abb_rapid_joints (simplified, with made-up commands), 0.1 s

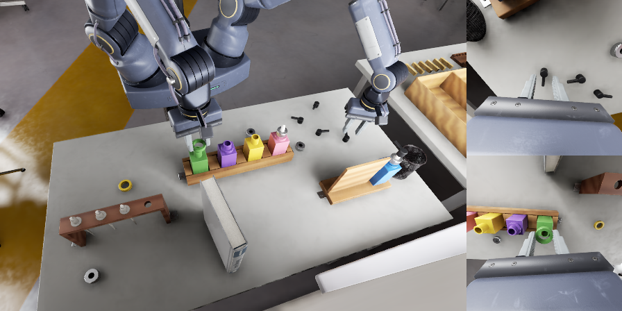R joints -40 36 -29 101 -3 52 18, 452 -102 174, 0 0 -100, -1 -100 0, 35. L joints 22 46 -4 76 -20 51 -48, 525 421 57, 0 0 -100, -58 -81 0, 33. Torso joints 539. Base. Camera 826 -215 693, -48 28 -83, 44 90 5
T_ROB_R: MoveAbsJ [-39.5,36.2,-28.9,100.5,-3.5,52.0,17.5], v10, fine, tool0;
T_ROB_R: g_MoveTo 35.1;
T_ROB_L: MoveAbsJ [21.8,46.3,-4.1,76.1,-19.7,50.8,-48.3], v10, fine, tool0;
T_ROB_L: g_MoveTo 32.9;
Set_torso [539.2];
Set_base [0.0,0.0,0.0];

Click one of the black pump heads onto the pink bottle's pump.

T_ROB_R: MoveAbsJ [-39.8,36.0,-28.9,101.4,-3.6,51.5,17.8], v40, fine, tool0;
T_ROB_R: g_MoveTo 27.3;
T_ROB_L: MoveAbsJ [21.9,46.7,-4.1,76.1,-19.8,50.4,-48.3], v20, fine, tool0;
Set_base [0.0,0.1,0.0];
